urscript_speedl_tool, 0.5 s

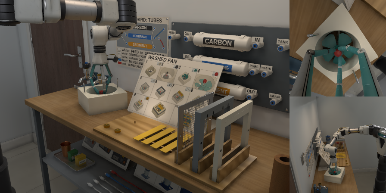R -222 436 1364, 0 100 -1, -70 -1 -72, 21, tips 0 -15 199, 15 -1 198, -11 17 199. Base. Camera 513, 0 32 95, 100 1 0

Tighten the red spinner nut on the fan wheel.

speedl(in_tool([0.000, 0.000, 0.000, 0.00, 0.00, 0.00]), a=5)
rq_move(213)
set_thumb([0.000, -0.022, 0.004])
set_index([0.023, 0.005, 0.004])
set_middle([-0.021, 0.021, 0.005])
set_base([0.000, 0.000, 0.000])
